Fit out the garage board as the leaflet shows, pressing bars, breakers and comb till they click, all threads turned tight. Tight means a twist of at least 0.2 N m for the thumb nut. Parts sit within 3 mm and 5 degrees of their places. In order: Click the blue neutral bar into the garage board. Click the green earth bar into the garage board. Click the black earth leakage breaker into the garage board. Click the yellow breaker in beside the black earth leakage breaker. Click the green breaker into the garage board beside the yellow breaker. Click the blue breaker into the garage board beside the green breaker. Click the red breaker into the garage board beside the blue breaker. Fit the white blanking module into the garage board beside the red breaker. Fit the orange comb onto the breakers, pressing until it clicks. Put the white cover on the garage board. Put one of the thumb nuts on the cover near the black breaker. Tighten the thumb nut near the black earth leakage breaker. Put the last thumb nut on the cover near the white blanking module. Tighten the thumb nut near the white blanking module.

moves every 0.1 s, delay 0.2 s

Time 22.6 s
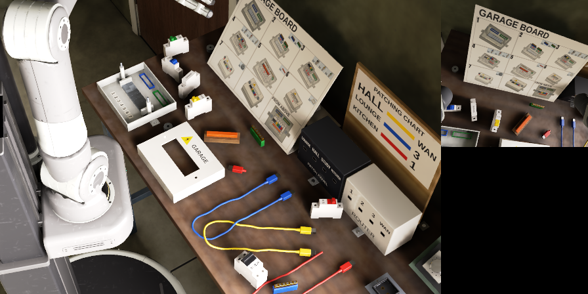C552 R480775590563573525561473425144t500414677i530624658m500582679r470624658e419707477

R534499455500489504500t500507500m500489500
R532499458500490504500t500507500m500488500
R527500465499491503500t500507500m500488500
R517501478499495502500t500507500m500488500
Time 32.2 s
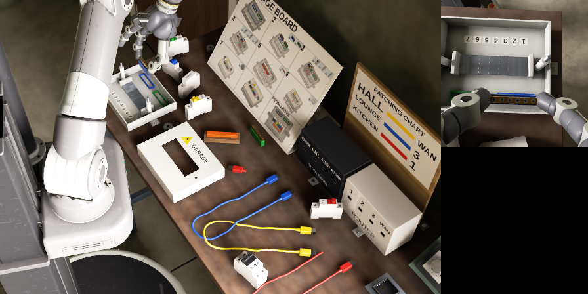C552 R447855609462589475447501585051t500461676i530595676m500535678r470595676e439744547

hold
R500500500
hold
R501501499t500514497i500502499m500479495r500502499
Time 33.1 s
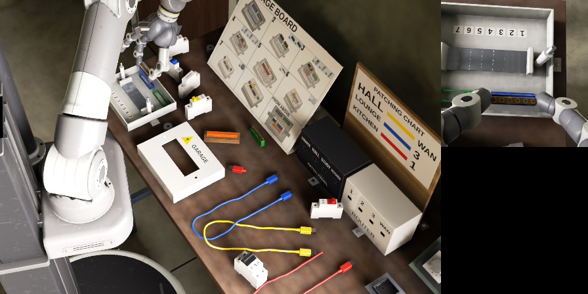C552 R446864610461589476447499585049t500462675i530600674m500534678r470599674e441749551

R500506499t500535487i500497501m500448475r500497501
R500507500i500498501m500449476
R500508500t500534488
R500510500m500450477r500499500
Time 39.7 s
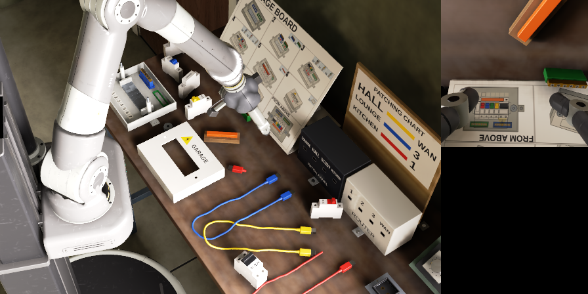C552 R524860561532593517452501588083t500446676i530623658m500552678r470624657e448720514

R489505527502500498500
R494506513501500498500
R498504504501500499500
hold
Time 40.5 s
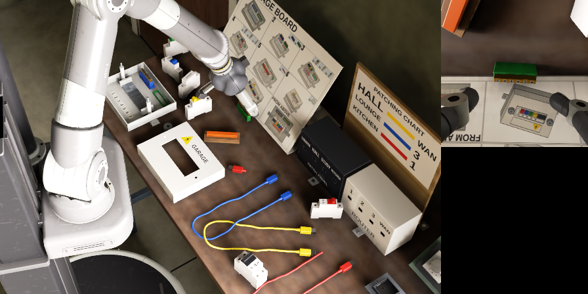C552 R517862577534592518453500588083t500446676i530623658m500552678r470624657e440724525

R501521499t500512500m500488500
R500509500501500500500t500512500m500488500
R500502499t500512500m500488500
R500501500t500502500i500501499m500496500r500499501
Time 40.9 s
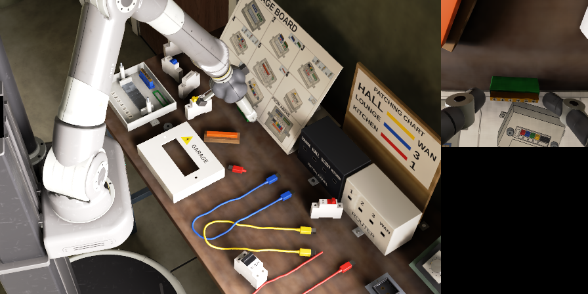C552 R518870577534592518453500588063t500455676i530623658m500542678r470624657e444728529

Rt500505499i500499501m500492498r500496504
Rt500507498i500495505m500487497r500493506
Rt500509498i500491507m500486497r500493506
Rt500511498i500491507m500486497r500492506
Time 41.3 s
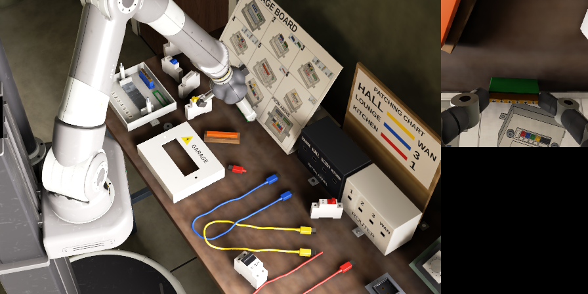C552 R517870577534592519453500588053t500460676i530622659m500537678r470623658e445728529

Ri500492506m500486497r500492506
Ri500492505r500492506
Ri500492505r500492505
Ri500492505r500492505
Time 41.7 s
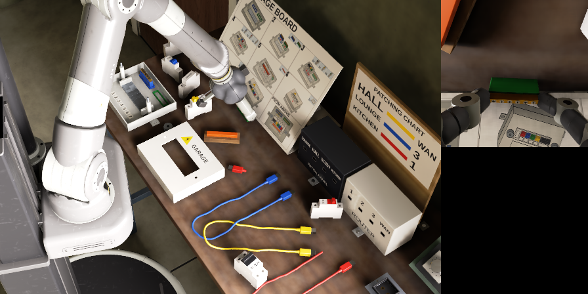C552 R518870577534592519453500588052t500461675i530613666m500536678r470615665e445728529

Ri500492505r500492505
R500494499i500493504r500492505
R500485500r500492505
R497471501
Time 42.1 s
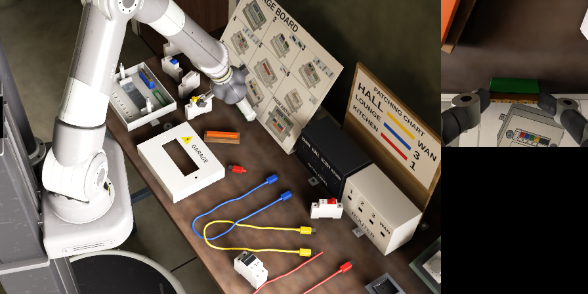C552 R517870577534592519453500588051t500461675i530603673m500536678r470606671e445728529

R492458502
R479455504500499500500i500498501m500485497r500499500
R464458508e470479472
R453470512499499500500e474483473
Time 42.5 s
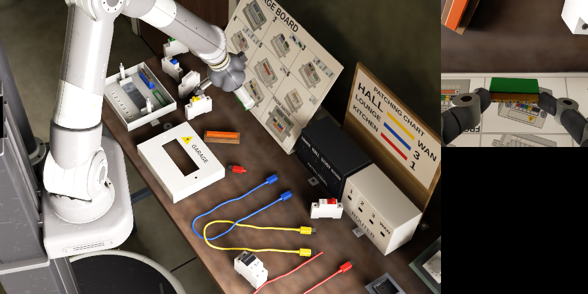C552 R515855577534592519452499588051t500461675i530600675m500536678r470599675e438722523

R446483513499498500500r500498501
R443493516
R441498519500498500500
R441504519
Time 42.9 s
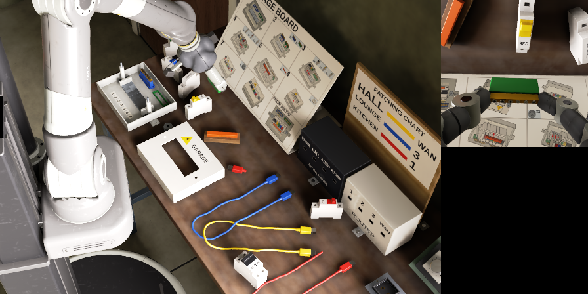C552 R493844583534592520450500587051t500461675i530598675m500536678r470598675e426715511

R441510517499498500500
R445521512e482506511
R455534506500499500500e487509519
R472535502501499501500e488511521
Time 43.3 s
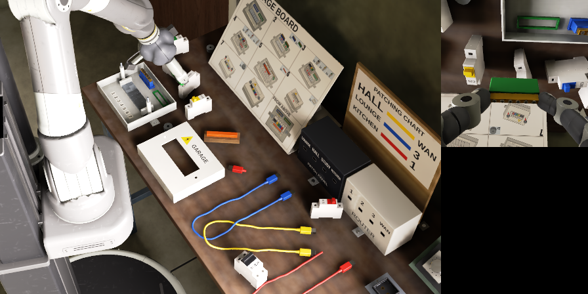C552 R467847591534592520448500585051t500461675i530598675m500536678r470597676e414715511

R487526501e492510517
R496514499
R500505499
hold
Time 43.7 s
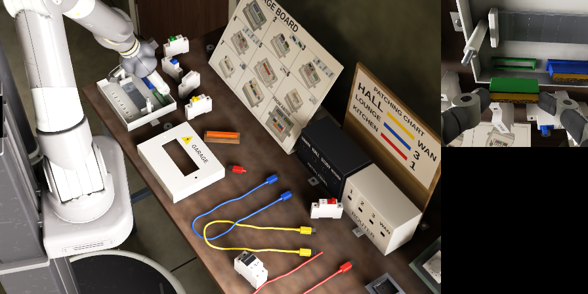C552 R456860592534592521447500585051t500461675i530598675m500536678r470597676e408719519

hold
R501508499500499502500t500514497i500500499m500479495r500501499
R502516498499499503500t500528492i500503498m500460485r500504497
R502515499499499502500t500542483i500502498m500441469r500503498
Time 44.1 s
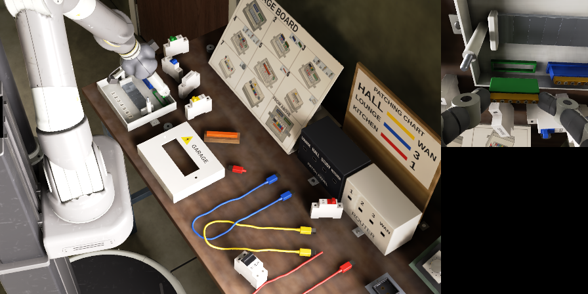C552 R456861592533592521447499585051t500461675i530598675m500536678r470597676e408720520

R500510500t500542482i500500499m500441467r500501499
R500506499t500541483i500497501m500442469r500498501
R500506500t500538485i500497502m500444472r500497502
R500507500t500537486i500497502m500445473r500497502
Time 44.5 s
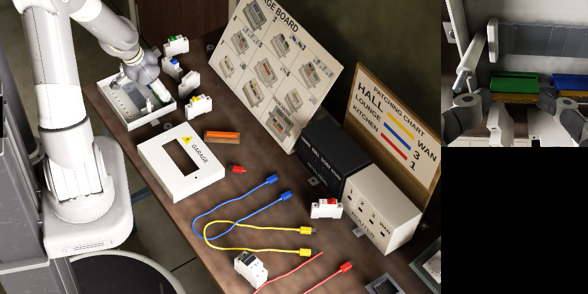C552 R456867591530593521446499584048t500463675i530598674m500535678r470599674e411722525

R500508500t500536486m500446474r500497501
R500509499t500535487m500447475
R500512500
R500512500
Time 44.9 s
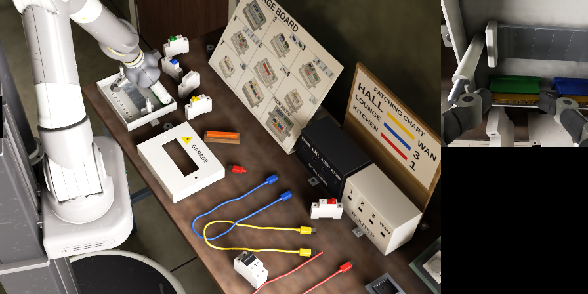C552 R457869591530593521446499584049t500463675i530596676m500535677r470596676e410723527

hold
Rt500537486m500446474
hold
R500510500t500529491m500457483
R500504500t500510498m500484497
R500498500t500501500m500499500
R500497500t500501500m500499500
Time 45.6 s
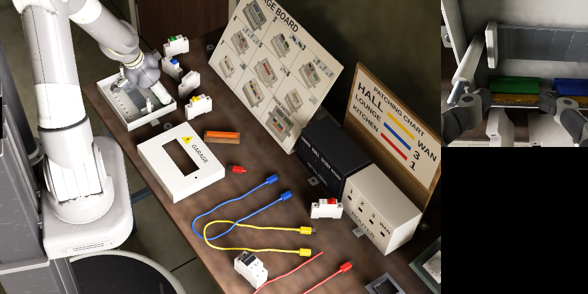C552 R457869591531593522446498584049t500463675i530595676m500535677r470594676e410724527

hold
Rt500501500i500529481m500498500r500530481
Rt500506499i500526484m500489498r500526484
Rt500512498i500515491m500481496r500515491
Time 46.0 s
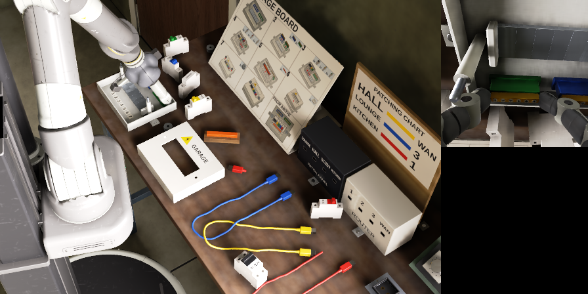C552 R457868591530593521446499584053t500461675i530595676m500537678r470594676e411723526

Rt500516496i500493505m500476493r500493505
R500500500t500508498i500493505m500489497r500494505
R500501500t500499500i500500499m500501500r500500501
R500502500t500498500i500504497m500503500r500504497
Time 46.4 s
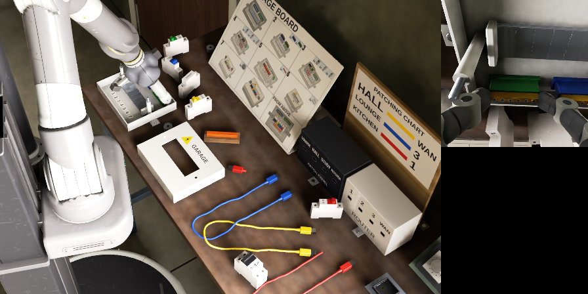C552 R457868591530593521446499584050t500462676i530616664m500535678r470615664e411723526

Rt500496500m500504500
R499499500m500504500
R499496501
R500490500
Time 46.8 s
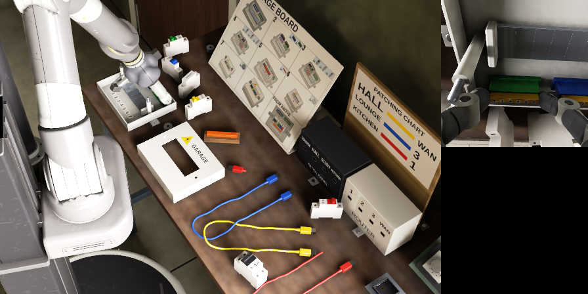C552 R457869591530593521446499584055t500460676i530615664m500538678r470614665e411723526

R500482500
R500482499i500503498r500503498
R500491499i500506496r500506495
Ri500507495r500507494
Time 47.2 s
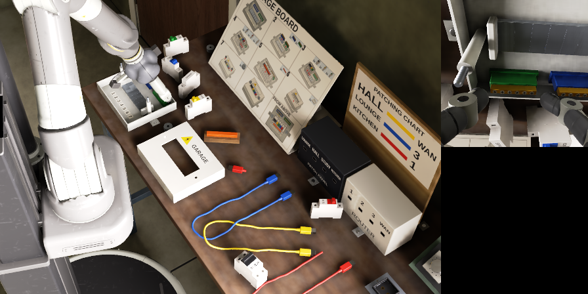C552 R456864592530593521446499584060t500458676i530616664m500541678r470615664e411721523

Ri500505495r500506495
Ri500503497r500504497
R501495500t500494500i500503497m500505500r500503498
R502489500i500503497
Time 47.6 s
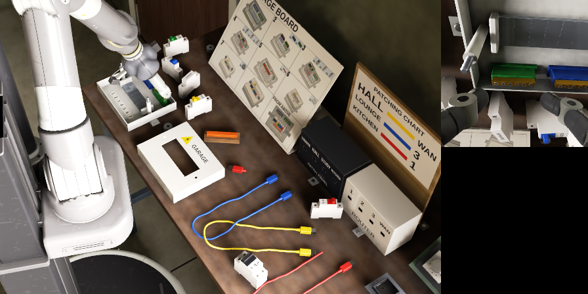C552 R456862592530593521446499584060t500458676i530622659m500541678r470622659e412720521

R507480496499500501500
R515470491498499503500i500503497
R524470484497499505500i500503497
R533481475495498507500i500503497
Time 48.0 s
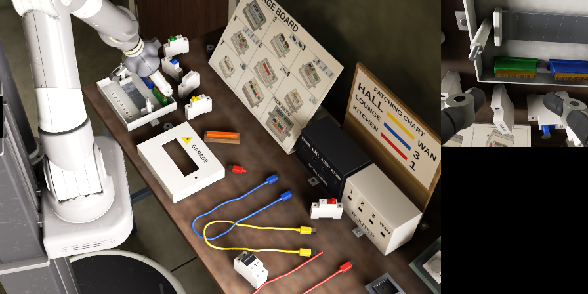C552 R458857591530593520446499584068t500453676i530620661m500545678r470625657e414717517

R537492467495498508500
R540497462495498508500i500503497
R541499458494498508500i500503497
R541500455494498507500i500503497e517500493
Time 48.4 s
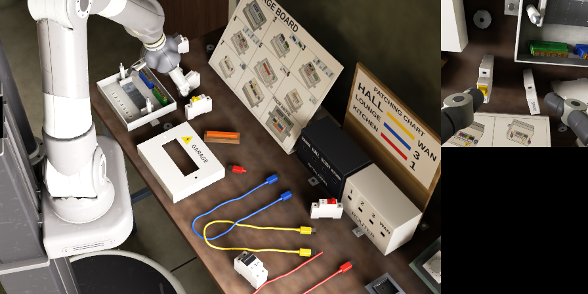C552 R469848582522596516444499583070t500452675i530618663m500545678r470625657e426712505

R542500452494498507500
R543499449494498507500i500505496
R545500445494498507500i500506495
R544500441493498507500
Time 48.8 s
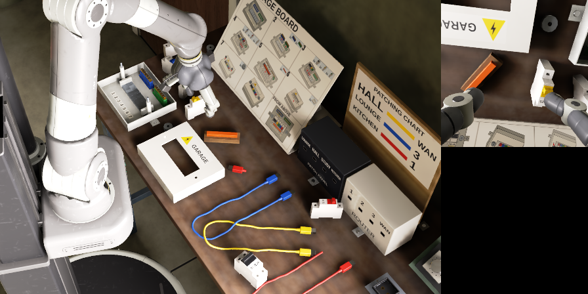C552 R489847560508599508441499581070t500452675i530615665m500545678r470625657e435712501

R541500437493498507500i500505496
R539500434494498507500i500505496e523506500
R537500431493498507500i500505496e524508501
R535500429493498506500i500504497e526509499
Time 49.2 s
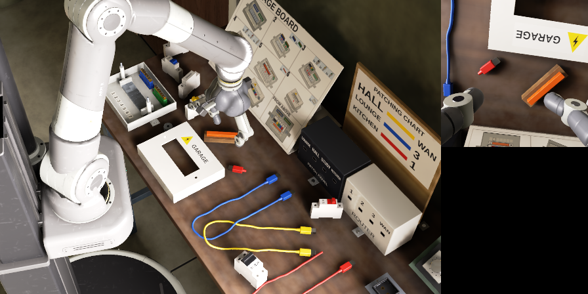C552 R508847534497600499438499579070t500452675i530619662m500545678r470625657e445713499

R531500427493498506500e527509497
R526500426493497506500e528510496
R517500427493497507500
R506500429493498507500
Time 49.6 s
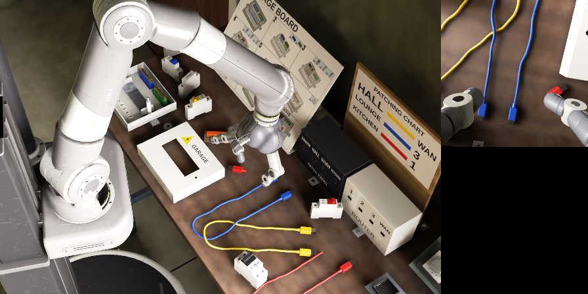C552 R523847502486599490436499577070t500452675i530624658m500545678r470625657e456717498

R496500433492498506500
R490500438492498506500
R487503447493498505500e509504496
R487507458494498505500e509505500
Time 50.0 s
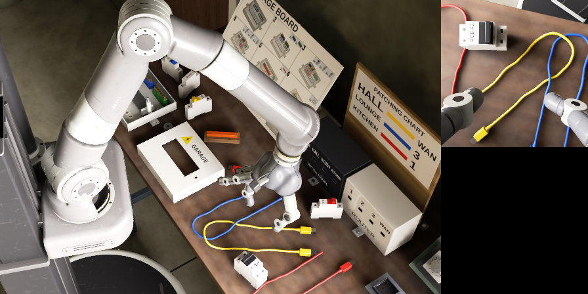C552 R527847473477596482434499575070t500452675i530624658m500545678r470625657e466720493

R490509472495498504500
R495510486497499502500
R497508495
R499504499
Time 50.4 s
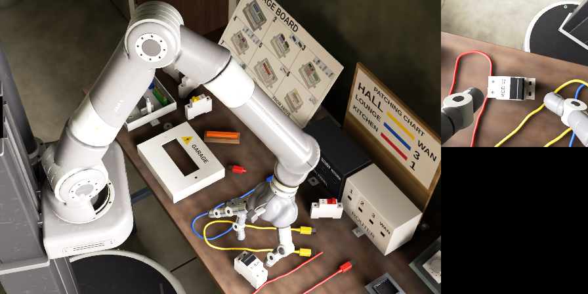C552 R521850450470591472432499573070t500452675i530624658m500545678r470625657e470722491

hold
hold
R500516500t500504500m500496500
R499529500499500500500t500512500m500488500
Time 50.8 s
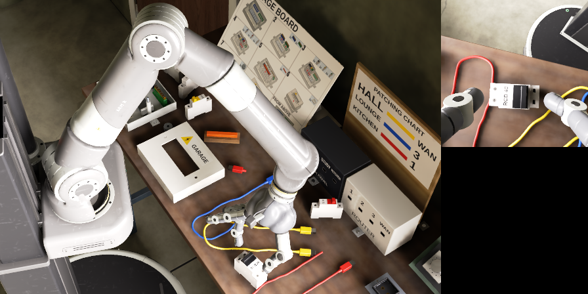C552 R520852449469591471431500573070t500452675i530624658m500545678r470625657e472723492

R499524500
R499510500t500512500m500488500
R499502500t500512500m500489500
Rt500502500m500497500r500499501
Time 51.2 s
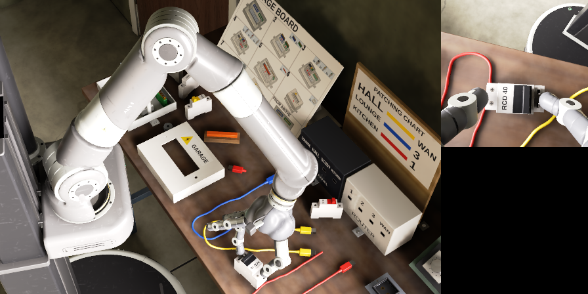C552 R520860449469590470431500573054t500459676i530624658m500537678r470625657e477727493

Rt500504499i500498501m500492498r500496503
Rt500507498i500494505m500486496r500493506
Rt500510497i500491507m500484495r500493506
R500500500t500512497i500492506m500483495r500492506
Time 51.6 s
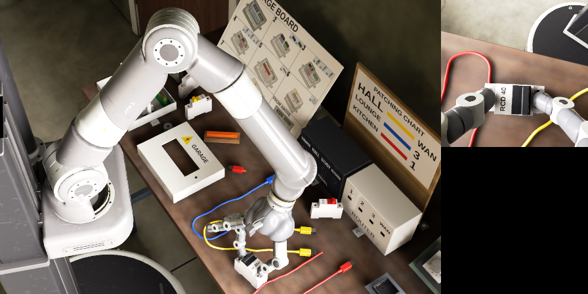C552 R520861449469590470431501573042t500466676i530624658m500532678r470624657e477727493

Ri500495504m500483495r500492506
Ri500498501r500492506
Rr500492505
Ri500500499r500492505
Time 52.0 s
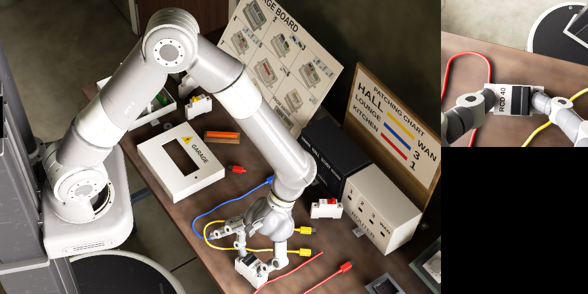C552 R520861449469590470431501573039t500467675i530609670m500530677r470614665e477727493

R500499500i500502499r500493504
R500492500r500493504
R500482500
R501468503r500494503
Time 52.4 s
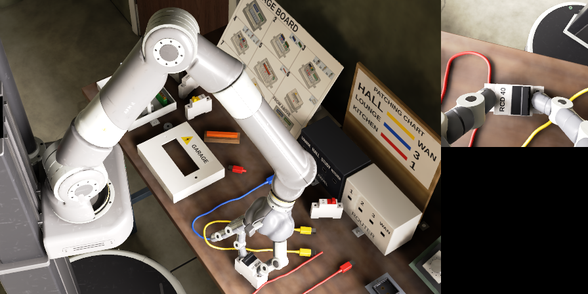C552 R520861449469590470431501573039t500467675i530604673m500530677r470605671e477727493

R503456508500498500500e474483498
R508453520500494500500e472484502
R512458533500491500500r500497501
R515472547499488501500
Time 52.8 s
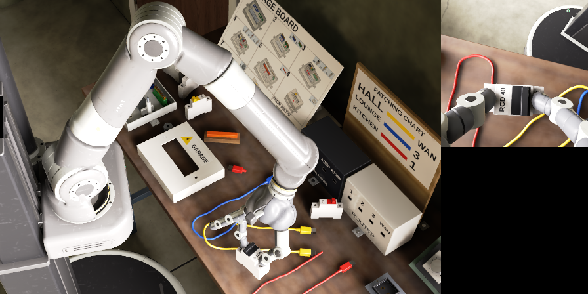C552 R521848450470591470430501572039t500467675i530607671m500530677r470599675e469721492

R513486557499487501500r500497501
R504496566500486501500
R493500571500486501500
R483500574500486500500e483499519
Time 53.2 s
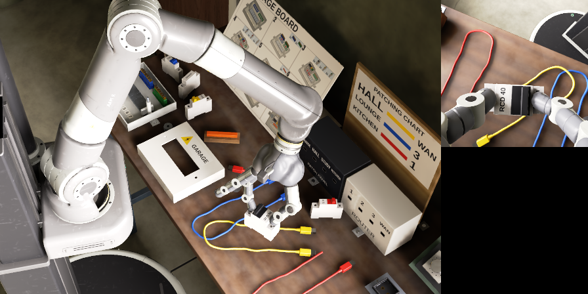C552 R526835470476591465419501558039t500467675i530607671m500530677r470596676e460718495

R475500576500486500500e480498519
R468500577500486500500e481499517
R463500577501486500500e482500516
R458500575501486501500e482501517
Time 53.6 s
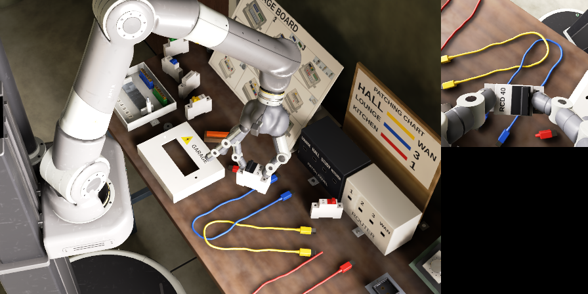C552 R520835503484590460408501539039t500467675i530607671m500530677r470595676e453717503

R455500573501486501500e483502518
R452500569501487500500e483503518
R449500564500487500500e483504518
R447500559500486501500e483506518
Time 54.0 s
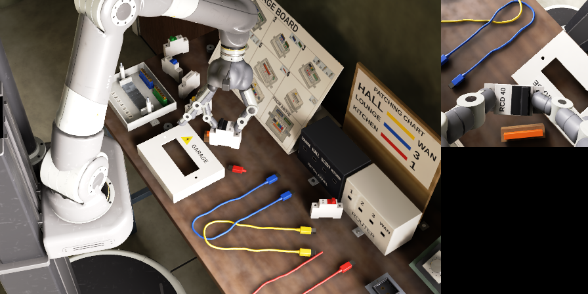C552 R502835537493590458402501518039t500467675i530607671m500530677r470595676e445718511

R447501555501486501500e483506518
R448500549501486501500
R450500545501486500500
R452500542501486500500
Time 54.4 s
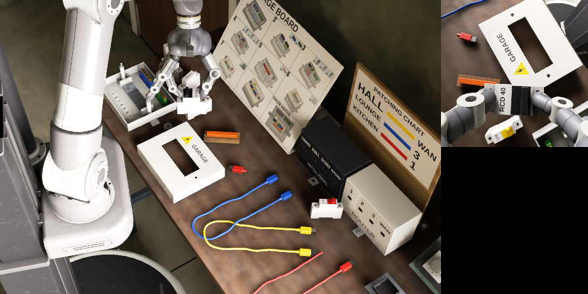C552 R478835564502590457400501496039t500467675i530607671m500530677r470595676e437720520

R454500539500486501500
R456500536500486501500
R458501534501486501500
R460504532501486500500e482512517
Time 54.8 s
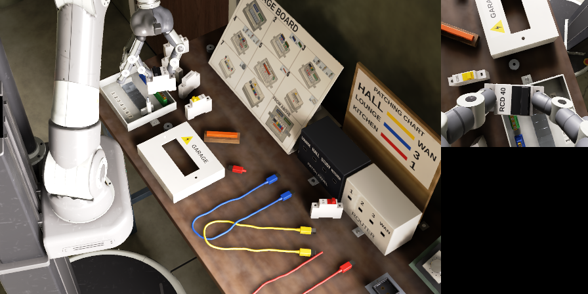C552 R457835583511590458403500474039t500467675i530607671m500530677r470595676e431724528

R464509529500487500500e481515519
R470521524500489500500
R478531518501491501500
R488529510501494501500
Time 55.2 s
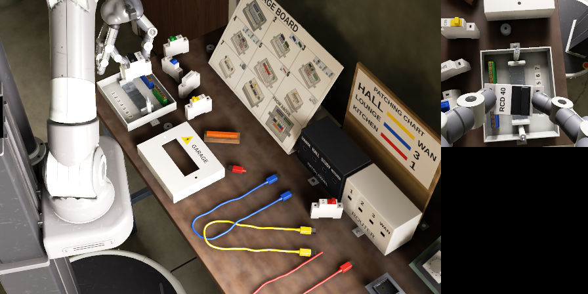C552 R439838597520590461411500454039t500467675i530607671m500530677r470595676e423730536

R496520503
R500509500
hold
hold
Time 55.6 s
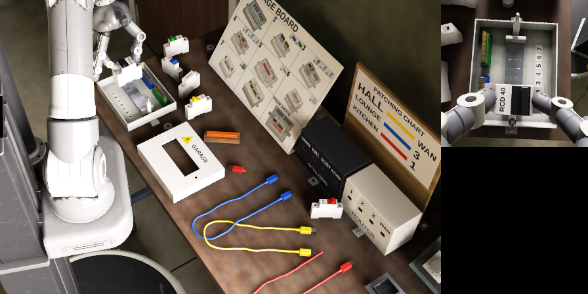C552 R433850603523590463416500446039t500467675i530607671m500530677r470595676e420737543

hold
R500503498501500500500t500516496i500502498m500477493r500502499
R500507498t500529489i500504497m500458481r500505498
R499511499t500542480i500503498m500441464r500504498
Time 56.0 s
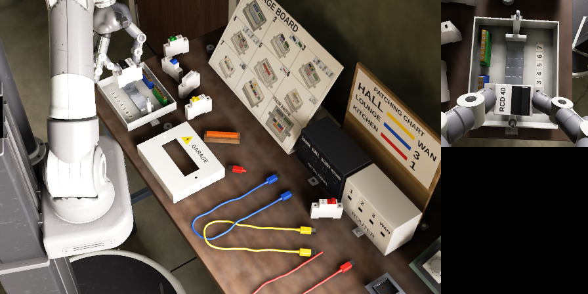C552 R433850603523590464416500446039t500467675i530607671m500530677r470595676e421737543

R499514501t500542479m500441463r500501500
R499513501i500503498r500498501
R500509501501499500500t500541480i500501499m500441464r500497501
R500508500t500540481r500497501
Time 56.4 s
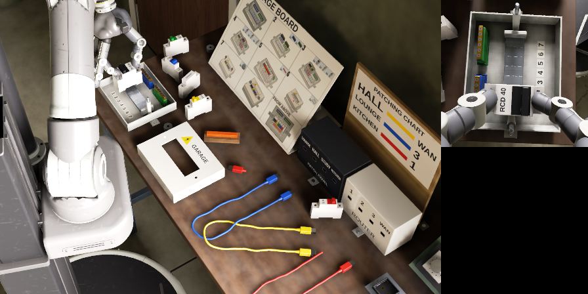C552 R432855602523591464416500446037t500468675i530608670m500529677r470599675e421738545

R500508499
R500508500
R500508500
R500512499
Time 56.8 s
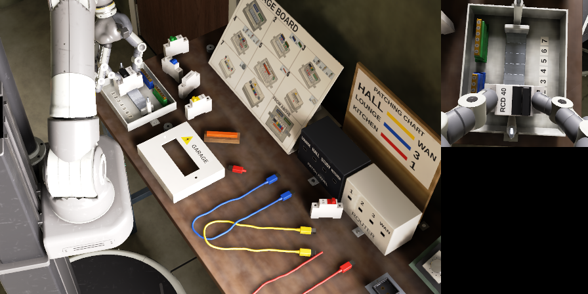C552 R432859603523591465416501446037t500469675i530605672m500529677r470595676e421740546

R500515499
R499514499499500500500t500541480i500504498m500440463
hold
hold
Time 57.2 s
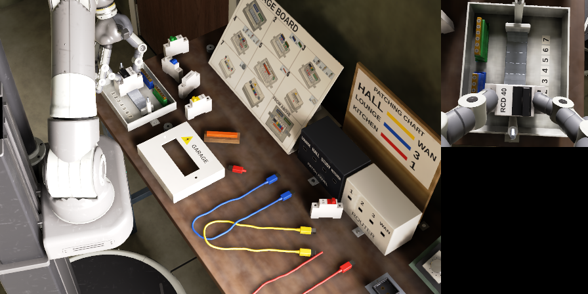C552 R433860603523591466416501446037t500469674i530604673m500530677r470595676e421740547

R499506499t500539482i500501499m500442466r500499501
R499498499t500535486i500498501m500447473r500498501
R499497499t500530489i500496502m500454478r500497501
Rt500525492i500495503m500461484r500497501
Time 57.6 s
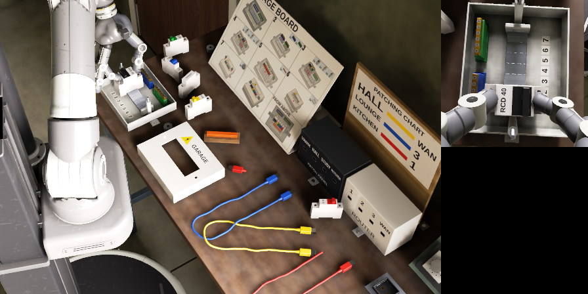C552 R433860603523591465416501446037t500469674i530607671m500529677r470595676e421740547

Rt500520494i500495503m500469489
Rt500518495i500496502m500473491r500501500
R499499499t500513497i500498501m500481494
R500500500t500505499i500501499m500493498r500501500
